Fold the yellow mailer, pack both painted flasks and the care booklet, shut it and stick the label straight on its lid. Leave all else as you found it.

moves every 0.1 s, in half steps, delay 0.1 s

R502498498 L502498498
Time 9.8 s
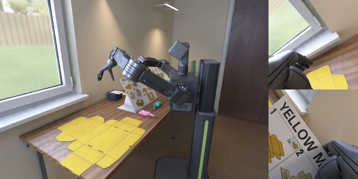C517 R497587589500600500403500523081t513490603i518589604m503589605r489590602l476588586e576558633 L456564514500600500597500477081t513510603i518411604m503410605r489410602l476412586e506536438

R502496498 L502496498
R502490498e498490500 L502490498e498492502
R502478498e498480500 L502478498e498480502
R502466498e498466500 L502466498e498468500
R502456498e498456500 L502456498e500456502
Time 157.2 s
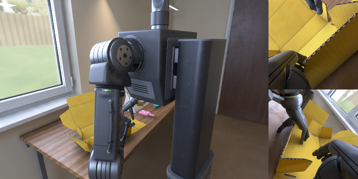C517 R490617472493599489410489457079t513494604i518584606m503586605r489586602l477584588e564528517 L473638437497600502570504429081t513507604i519411604m503411604r489414602l476415587e484588344

R499484542489492507500e452430511 Lm503518503e496502504
R504490537492492503500e471458505 Li499501500m503519502
R509494529490488501500e486474502
R510492537486484502500e488484501 Lt500498500m503519502
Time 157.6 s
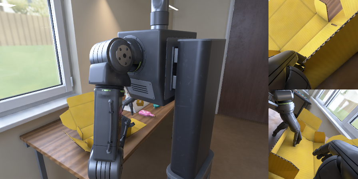C517 R490613479489598482413481454080t513494604i518586605m503586605r489586602l477584588e558519518 L473638437497600502570504429079t513505604i518416606m503412605r489414602l476415587e484589344

R508488551481480506500e488486501 Lm503520502
R508488549481482506500e490492501 Li500498499
R506492531487488505500e498500500 Li500497498m503521502
Re498502500 Li500497498
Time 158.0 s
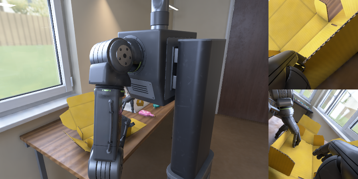C517 R491612485488595473418475448080t513494604i518586605m503586605r489586602l477584588e557517518 L473638437497600502570504429077t513504604i518417606m503412605r489414602l476415587e484589344

Li500497498m503521502
Li500496497
Li500494497m504522502
R500500500 Li500494496
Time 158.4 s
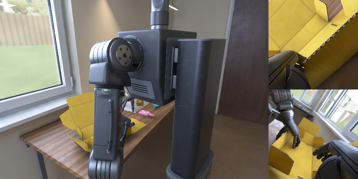C517 R492611487488595470420473447080t513494604i518586605m503586605r489586602l477584588e557517518 L473638437497600502570504429077t513503604i518415605m503412605r489414602l476415587e484588344

Li500499500m503523501
Rt505503501i500503499m500501500 Li500503502m503523501
Rt530521500i501512495m500508499r500504499
Rt548546488i503525486m500521496r499512497l497505497 Lm503524501
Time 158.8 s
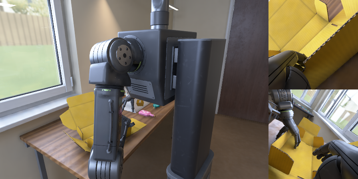C517 R492611487488595470420473447079t516495605i518587605m503586605r489586602l477584588e557517518 L473638437496600502571504429078t513503604i518413604m503413605r489414602l476415587e484588344

Rt542566471i504529479m500531489r498521492l494512492
Rt510571460i503521483m500529487r496528484l491517486
Rt487553468i502510491m500522485r497520487l492514487
Ri501505495m500510491 Lm503525500
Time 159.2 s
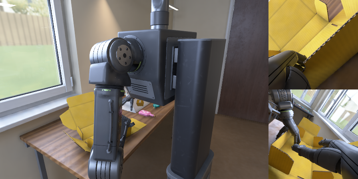C517 R492611487488595470420473447038t563569574i522617585m503621594r487613591l470597579e557517518 L473638437496600502571504429077t513503604i518414605m503413605r489414602l476415587e484588344

Rr499506494
R500500498t494503499i500502497m500502497l499504496
R482514498492498503500l500503497e484526498
R452534498477494507500e465572490 Lm502523501
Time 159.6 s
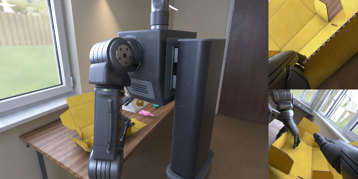C517 R492612487488595470420472447024t547587562i522620582m503628586r485621583l467602573e557518518 L473638438496600502570504429076t513503604i518414605m504415605r489414602l476415587e484588344

R427554504465492508500i500501499l500502498e440610479
R416562508461490508500i500502498e426630463 Lt501500500
R420562517464494502500e417626452 Lm501521501
R429558526470498495500i500502498e412610441
